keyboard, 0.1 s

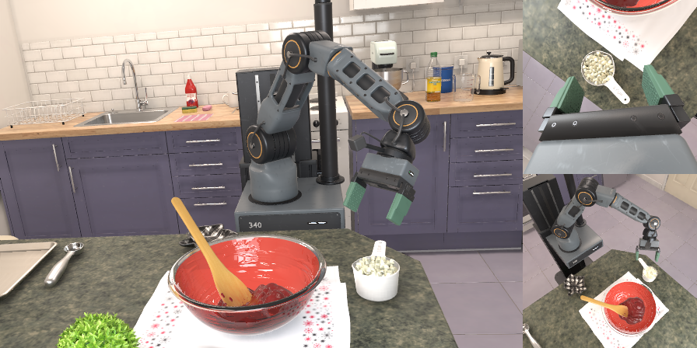R 186 359 883, -48 79 -38, -63 -1 78, 94. Camera 508, -2 29 96, 100 8 0

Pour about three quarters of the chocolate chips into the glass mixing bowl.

> d4 f12 s7
